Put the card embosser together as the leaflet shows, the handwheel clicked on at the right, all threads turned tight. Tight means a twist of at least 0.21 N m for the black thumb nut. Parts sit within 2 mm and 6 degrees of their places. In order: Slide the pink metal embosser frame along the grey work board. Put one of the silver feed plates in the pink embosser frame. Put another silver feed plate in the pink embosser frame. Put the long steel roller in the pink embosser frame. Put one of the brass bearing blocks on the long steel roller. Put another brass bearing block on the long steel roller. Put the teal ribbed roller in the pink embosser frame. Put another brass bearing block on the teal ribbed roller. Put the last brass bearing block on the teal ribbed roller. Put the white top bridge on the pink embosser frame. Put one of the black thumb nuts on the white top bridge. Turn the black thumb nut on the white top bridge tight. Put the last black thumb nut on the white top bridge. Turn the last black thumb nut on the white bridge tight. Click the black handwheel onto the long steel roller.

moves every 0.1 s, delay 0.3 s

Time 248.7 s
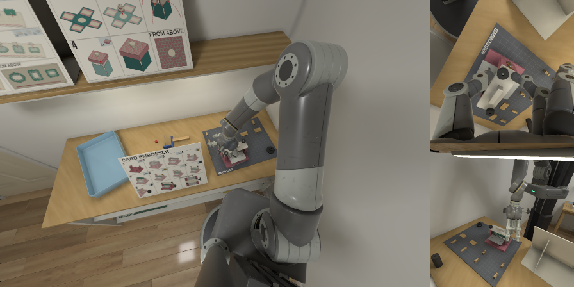C561 R515707353499600499417499555036t500470676i530618663m500529678r470623658e545549320 E520561

R500501500500447500500
R500501501501446501500
R500502500501446501500
R496504505502446501500t500499500
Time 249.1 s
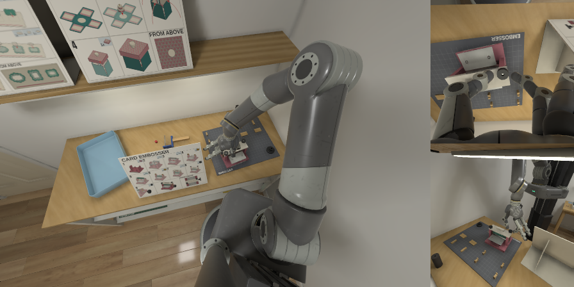C561 R516706353499600499406498465036t500470676i530623659m500529678r470624657e556552322 E520561

R495507505501448500500
R499506501500464500500
R501501499500485500500
hold
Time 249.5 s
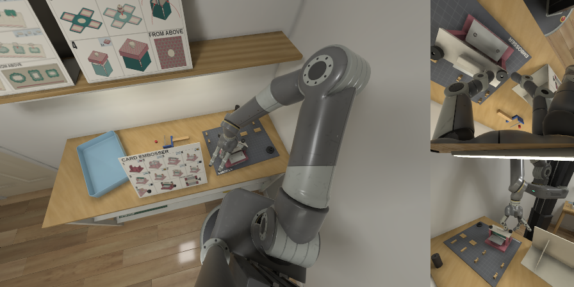C560 R515707353498600500453499412035t500471675i530625657m500529678r470624657e561555324 E520561

hold
hold
hold
R500499500t500505500m500495500
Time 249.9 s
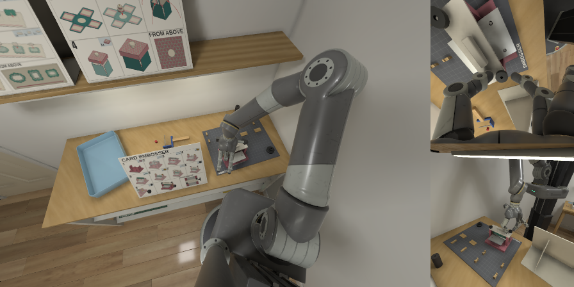C561 R515709353499600499485499401036t500469676i530625657m500529678r470624657e563558325 E520561

R499500501t500501500m500499500
R499500501500501500500t500505499i500498502m500493498r500498502
Rt500503500i500500499m500497500r500500499
R500500500500501500500t500504500m500496500
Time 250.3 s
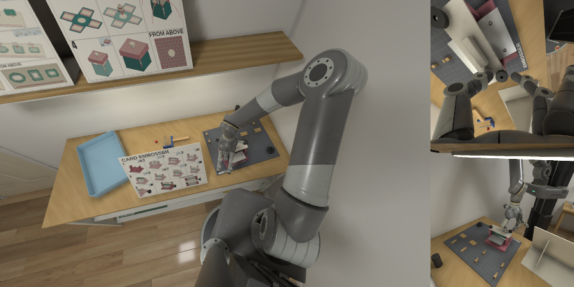C561 R515708353499600499484499401035t500469676i530625657m500528678r470624657e563558325 E520561

R500500501500505500500t500504500m500498501
R500500501500523500500t500504501i500503497m500496501
R500500500500542500500t500504500m500501500
R499499500499550500500t500504499i500503497m500491497r500504497
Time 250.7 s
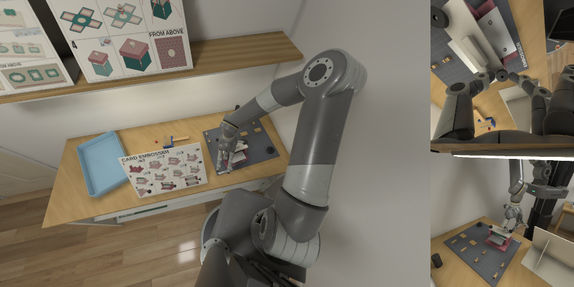C561 R515708354499600499483499402026t500474675i530622660m500524677r470621660e563558325 E520561

R500500500499552500500t500510496i500499500m500482493r500501500e489495498
R500500500499553500500t500515493i500496504m500474489r500496503
R500499500499554500500i500494504r500491507
R500499500499554499500t500516494i500495504m500474490r500491507
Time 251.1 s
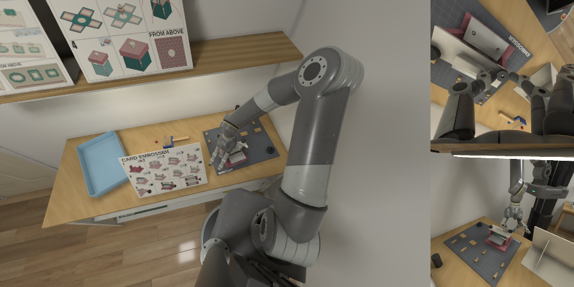C561 R515708354499600499427498432023t500477676i530619662m500523678r470621661e558555324 E520561

R500499500499554499500i500493505r500495503
R500499500500554499500i500492505m500475490r500498501
R501499500500554500500i500495503r500499501
R501499500499554500500i500496502r500495503
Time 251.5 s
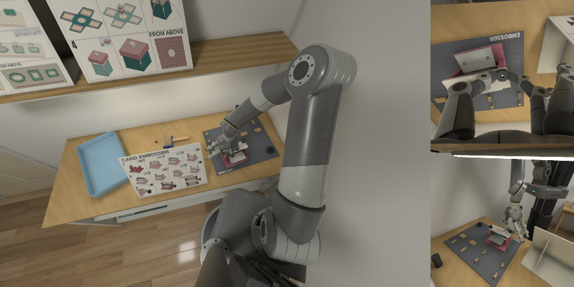C561 R515709354499600499400499508020t500477675i530613667m500521677r470610669e550552322 E520561

R500499500499554500500i500495503
R500499500499554499500r500497502
R500499500499554499500i500495502r500497502
R500499500499554500500
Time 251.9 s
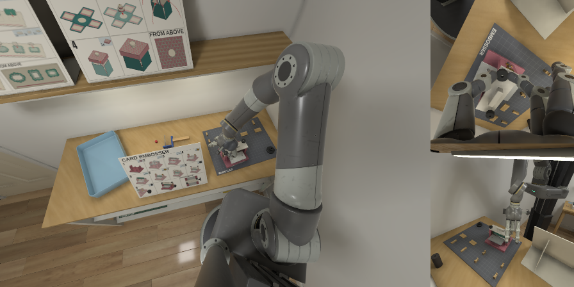C561 R515709354498600499432499573020t500477675i530606671m500521678r470608670e543550321 E520561

R501499500499551500500t500514495i500499500m500480492r500499500
R500499500499533500500t500505498i500502500m500492497r500501499
R500499500t500499500m500501500r500502499
Rt500498500i500501500m500502500r500502499
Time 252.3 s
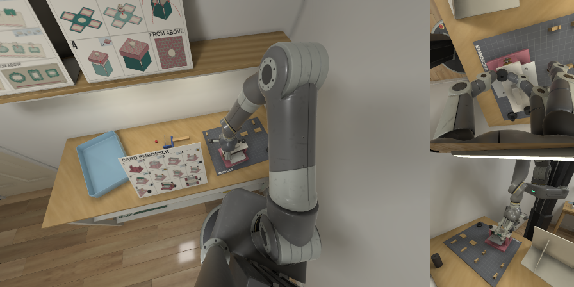C561 R515709354498600499509501600020t500477675i530599674m500520677r470604673e535549319 E520561

R500499500500496500500t500497500m500503500
R500500500501478500500t500497500m500504500
R500500499501458500500t500495500i500510493m500506500r500509494
R501499499501448500500i500512492r500512491
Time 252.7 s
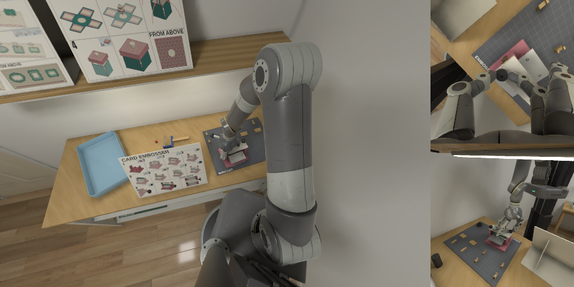C561 R515709354498600499538502593024t500475676i530602674m500522678r470605672e532549318 E520561

R501498500501446500500i500514491r500512491
R500497500500446500500i500514489r500511491
R500496500500446500500i500511491r500509493
R501496500501446500500i500508493
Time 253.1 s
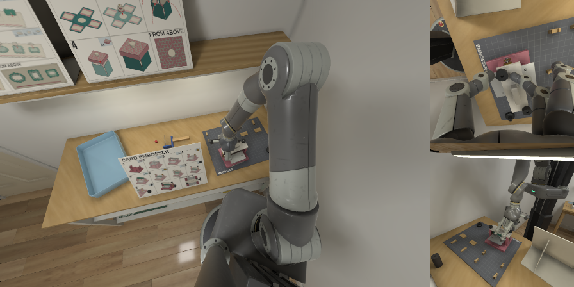C561 R515708354498600500484500599034t500470676i530608669m500527678r470611668e537549319 E520561

R501497499501446501500r500503497
R500498499500446501500r500501499
R500499501500446500500
R500500501501446500500
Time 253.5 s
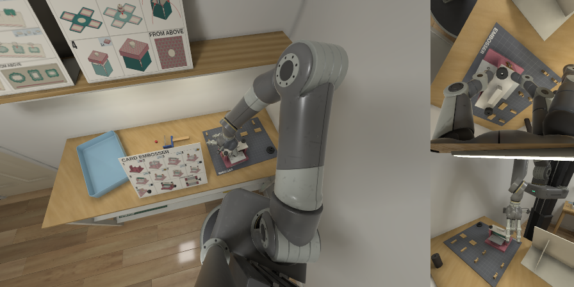C561 R515707354499600500416499554036t500469676i530622659m500529678r470624658e545549320 E520561

R500500500501447500500
R500501499501448500500
R500503500501448501500
R496505506501447502500
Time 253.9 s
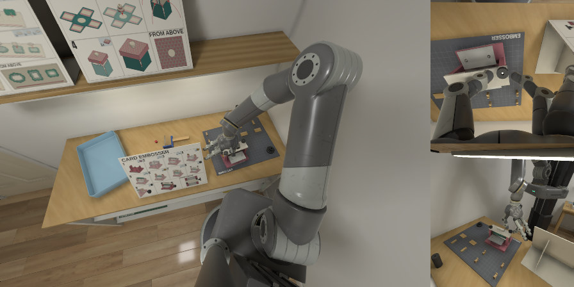C561 R515706354499600499407499463036t500469676i530624657m500529678r470625657e556553322 E520561

R497508504500448500500
R500505500500464500500
R501501498500486500500
hold
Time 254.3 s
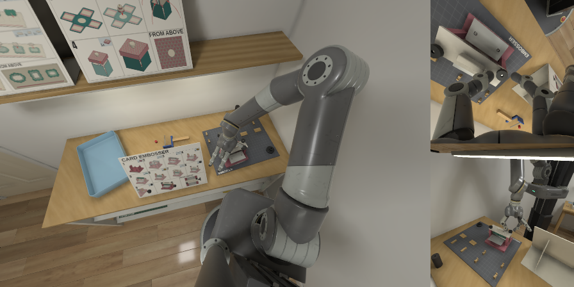C561 R515708354499600499462499407036t500470676i530624657m500529678r470625657e563557324 E520561

hold
hold
hold
R500500501t500505500m500495500
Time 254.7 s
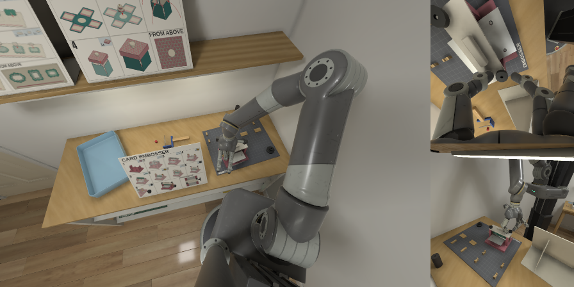C561 R515709354499600499484499401036t500469676i530624657m500529678r470625657e564558325 E520561

Rm500490500
R500500500500501500500t500505500m500496500
R500499500t500505500m500495500
R500499500500501500500t500505500m500501500
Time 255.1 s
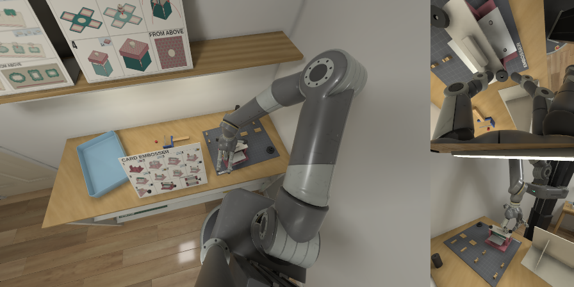C561 R515709354499600499484499401035t500470676i530624657m500528678r470625657e563558325 E520561

R500500500500505500500t500501499m500497499
R500500500500523500500t500506498i500496503m500488496r500496503e498498500
R500500500500542500500t500512495i500493506m500478491r500493506
R500500500500550500500t500515494i500492506m500474489r500493506
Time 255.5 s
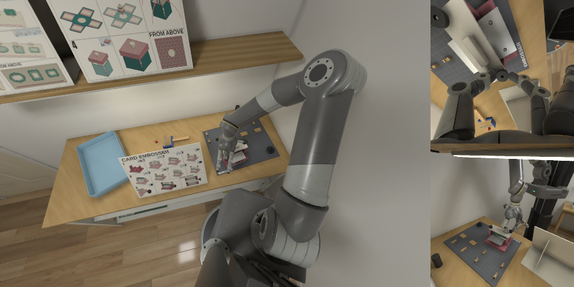C561 R515708354499600499481499402024t500476676i530624657m500523678r470625657e563558325 E520561

R500500500499552500500i500492506r500492506
R500499501499553500500t500515495i500492506r500492506
R500499501499554499500i500492505m500475490r500492506
R500499501499554499500i500492505r500492505
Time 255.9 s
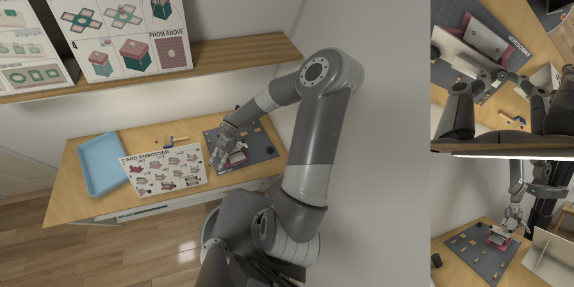C561 R515709354499600500434499425020t500477675i530618662m500521677r470619662e560556325 E520561

R501499501499554500500i500492505r500492505
R501500501500554500500t500515494i500492505r500492505
R501500501500554499500i500492505r500492505
R501499501499554499500i500491504
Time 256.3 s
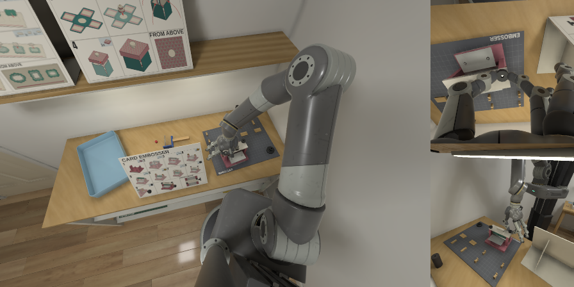C561 R515709354499600499400499508020t500477675i530608669m500521677r470608669e551553323 E520561

R501499501499554500500
R501500501499554500500
R501500500499555500500
R501499500500555499500
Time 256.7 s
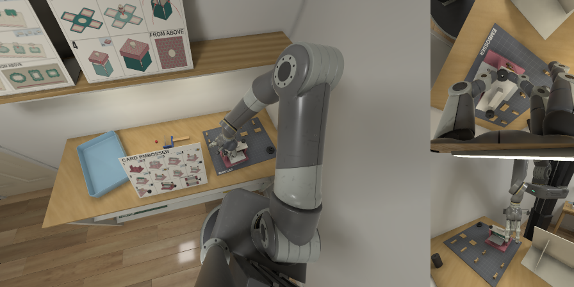C561 R515709354499600499431500573020t500478675i530599674m500521678r470601674e544551321 E520561

R501499500500552499500t500512495i500499501m500480492
R501500500499532500500t500505499i500500501m500492498
R501500500500510500500t500499500i500500499m500501500
Rt500498500i500500499m500502500
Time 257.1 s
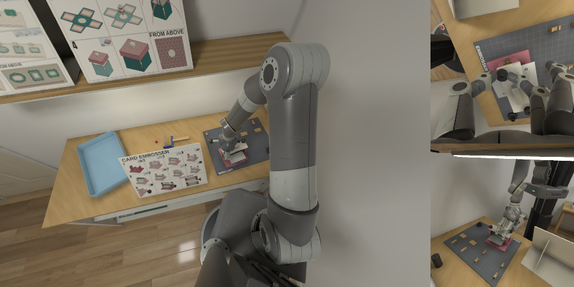C561 R515709354499600500519501598020t500477675i530595675m500520677r470599675e533549318 E520561

R501500499500496500500t500498500m500504500
R501500500500478500500t500497500i500501500m500504500
R501500500500458500500t500494500i500511495m500506500r500511493
R500499500501448500500t500495500i500520489r500515491
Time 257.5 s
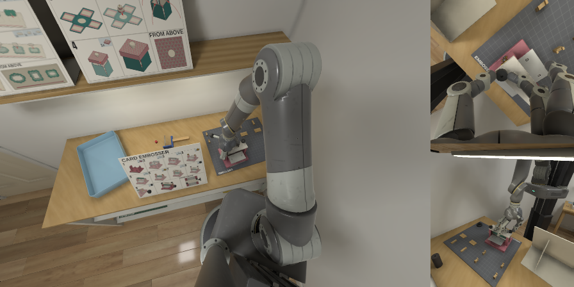C561 R515709354499600500537501593024t500474676i530595675m500522678r470599675e532549318 E520561

R500498500501446501500r500515490
R500496499500446501500i500514491r500513490
R501495500500446500500i500510493r500506495
R500496500501446500500i500509494r500507494
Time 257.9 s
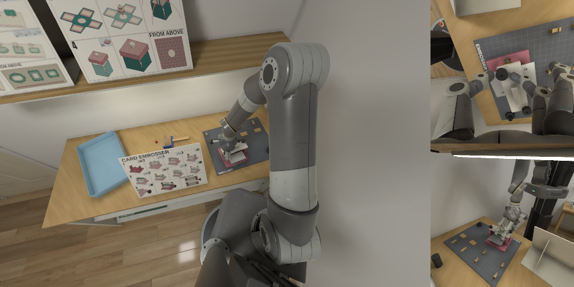C561 R515709354499600500484500599034t500470676i530605671m500527678r470608670e537549319 E520561

R499497500501446500500i500506495r500506495
R500499500501446500500i500503497r500506495
R501500500500447501500i500502498
R501500500500446501500i500505496r500504497
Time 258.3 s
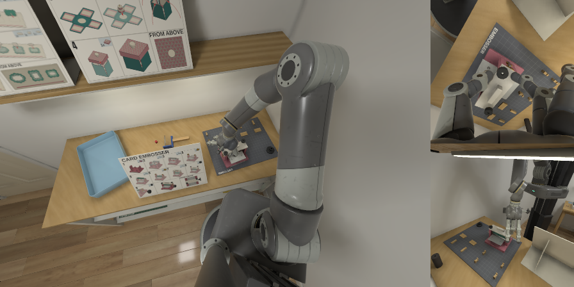C561 R515707354499600499416499554036t500469676i530621660m500528678r470615665e546550320 E520561

R500500500501446500500r500505496
R500501499501447500500i500503497r500505496
R499502501501448501500r500505495
R495504506501447502500
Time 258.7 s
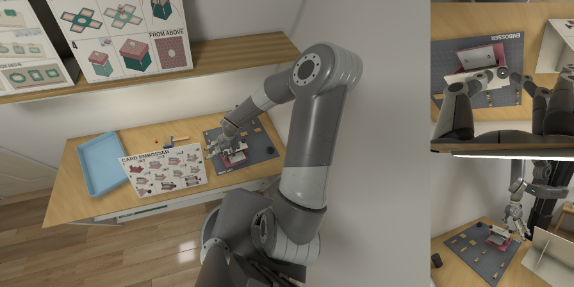C561 R515706354498600499407498463036t500469676i530624658m500529678r470618663e557553322 E520561

R493507508501447501500
R498507501501464500500e510511505
R501501499501486500500e506505502
R501499499500497500500
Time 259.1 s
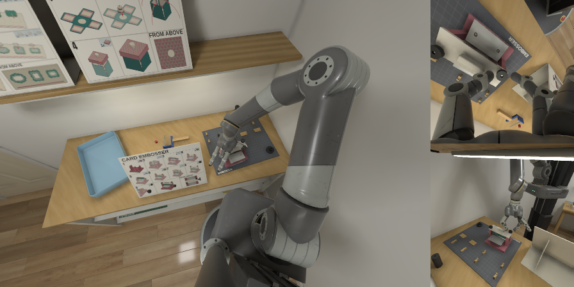C560 R515707354498600499453499412035t500470675i530625656m500529678r470623658e562556324 E520561

hold
hold
R500500500t500501500m500499500
R500500500500501500500t500510500m500490500
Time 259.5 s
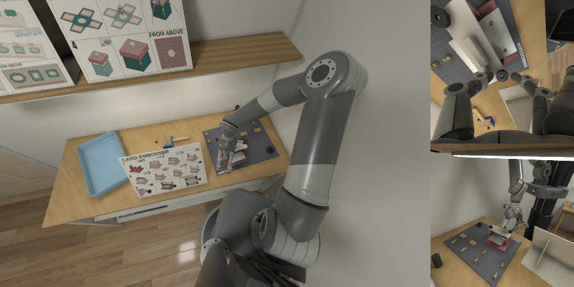C561 R515709354499600499485499401036t500469676i530625656m500529678r470624657e565559325 E520561

Rt500504499i500498502m500494498r500499501
R500500500500501500500t500502500i500500501m500498500r500501500
R500499500t500504500m500501500
R500499500500505500500t500506499i500498502m500491498r500498502
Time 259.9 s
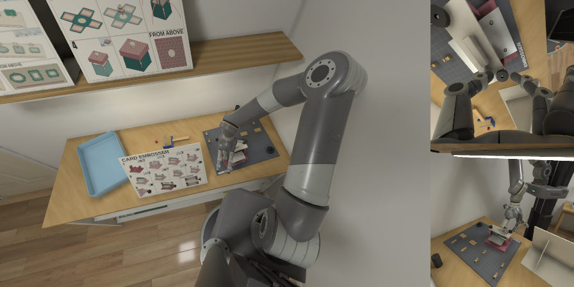C561 R515709354499600499484499401032t500471676i530625656m500527678r470624657e565559326 E520561

R500500500500522500500t500512496i500495505m500480493r500493506
R500500500499540500500t500515494i500492507m500474490r500493506
R500500501499549500500i500491507r500492506
R500500501500552500500t500515494i500492506m500476490r500492506
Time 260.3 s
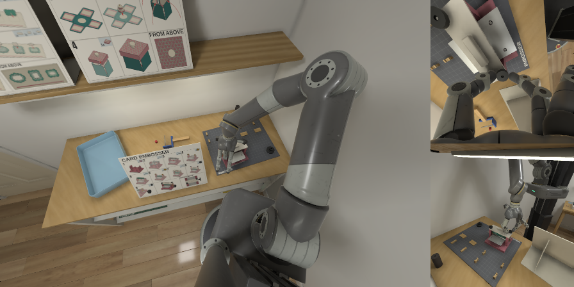C561 R515709354499600499480499402024t500476675i530624658m500523678r470625657e565559325 E520561

R500499501500552499500i500492506r500492506
R500499501499552499500i500492505r500492505
R500500501499552500500i500493505r500492505
R501500501500553500500i500496502r500492505
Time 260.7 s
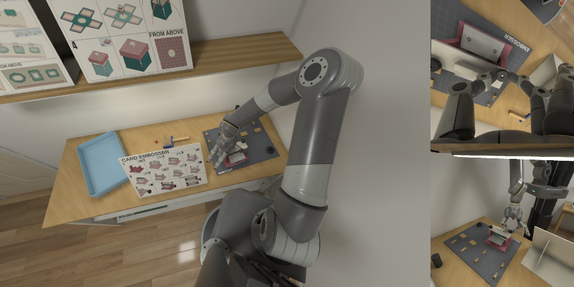C561 R514709354498600499422498438020t500478675i530614666m500521677r470615664e559556324 E520561

R501499501499554500500i500496502r500492505
R501499501499554500500i500499500r500492505
R501500501499554499500i500496502r500494503
R501500501499555499500i500495503r500497501
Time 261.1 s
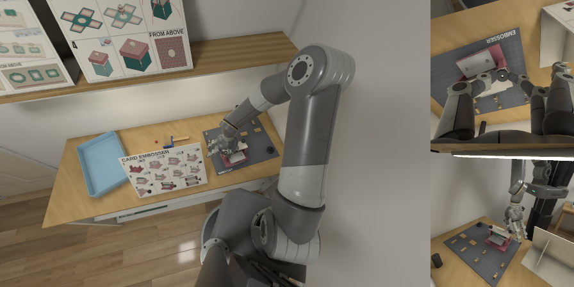C561 R514709354499600499401499514019t500478675i530607671m500521677r470606671e551553323 E520561

R502499501500555499500
R502499501500554500500i500496502r500498501
R502500501499554500500i500498500r500497501
R502500501499554499500t500513495m500478491
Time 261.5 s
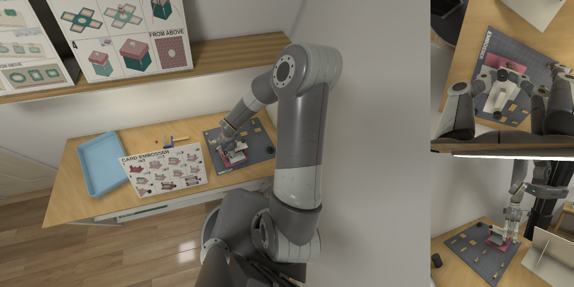C561 R514709354499600499454500589019t500478675i530601674m500521677r470598675e540550320 E520561

R502499500500538499500t500506498i500501500m500490497r500500499
R502499500500515500500t500500499i500502500m500501500r500503499
Rt500499500m500502500r500503499
R502500500500498500500t500498500m500503500
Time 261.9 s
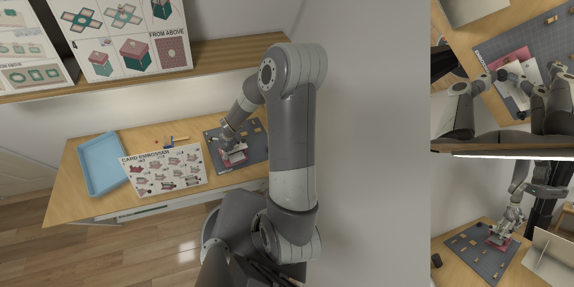C561 R514709354499600499525501597019t500477675i530598675m500520677r470595676e534549319 E520561

R501500499500482500500t500497500m500504500
R500500499501461500500t500495500i500509495m500505500r500510495
R501500500501449500500t500494500i500513492m500505500r500517490
R500498500501446500500t500496501m500504501r500516490
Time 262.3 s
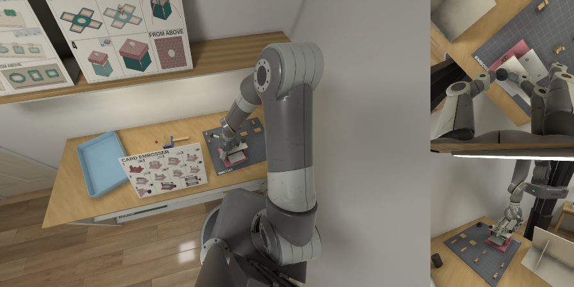C561 R514709354498600499537501593024t500475675i530600675m500522677r470598675e533549318 E520561

R499497500500446500500i500514489r500514490
R500496500500445500500r500512491
R501496500501446501500i500510491r500509493
R501496500501446501500i500509492
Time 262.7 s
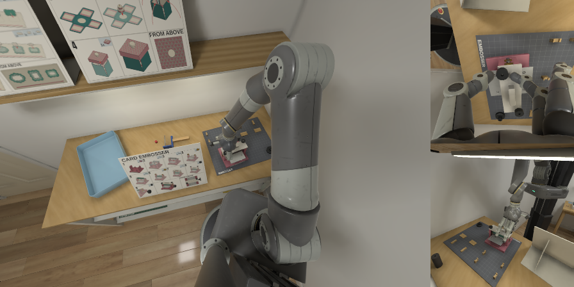C561 R514708354499600500458500591035t500469675i530611668m500528678r470613666e541550320 E520561

R500498500500446500500r500502498
R500500500500446500500
R500500500501447500500i500503497r500501499
R500500500501448501500i500503497r500503497
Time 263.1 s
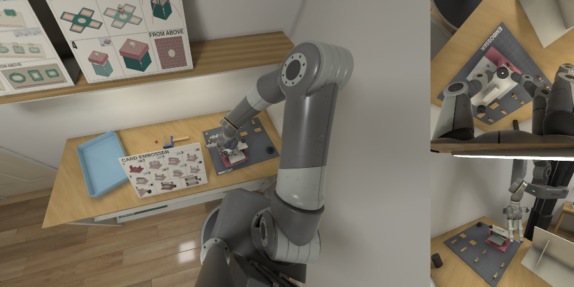C561 R515706354498600500408498539037t500469676i530618663m500529678r470624658e549550321 E520561

R500501499500449501500
R501502500501449500500i500503497
R497504505502448501500
R492506508501446502500i500503497
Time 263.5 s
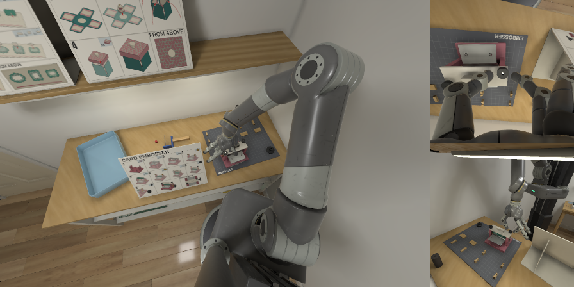C561 R515707354499600499413498450037t500469676i530619662m500529678r470623659e559554323 E520561

R497507503500457500500i500507494e513513507
R502502500501479500500
R501500498i500508493
Ri500503497
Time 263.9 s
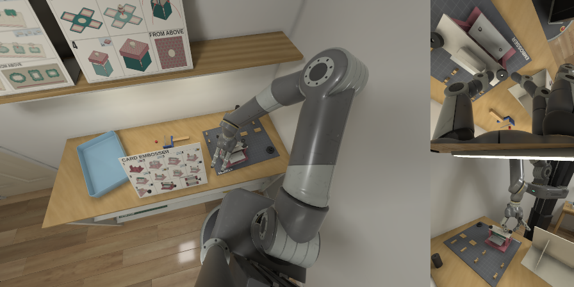C561 R515708354499600499466499406036t500470676i530618663m500529678r470622659e564558324 E520561

hold
hold
R500499500t500504500m500496500r500502498
R499500501500501500500t500505500m500495500
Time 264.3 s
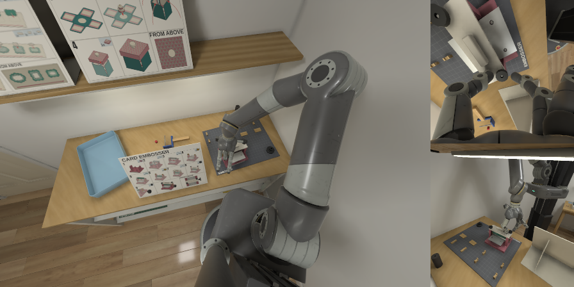C561 R515709354499600500484500401036t500469676i530625657m500529678r470622659e565559325 E520561

Rt500505500m500495500
R500500500499501500500t500505500m500495500r500503497
Rt500505500m500495500
R500500500500501500500t500502500m500496499
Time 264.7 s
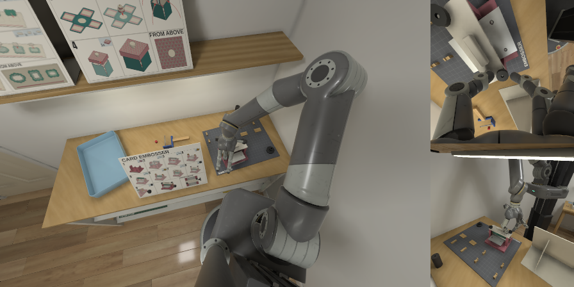C561 R514709354499600500484500401031t500472676i530625657m500526678r470622660e565559325 E520561

Rt500509497i500495504m500484494r500501499
R500500500500501500500t500517493i500493506m500472488r500497502
Rt500521491i500493506m500467484r500494505
R500500500500505500500i500492506r500493505
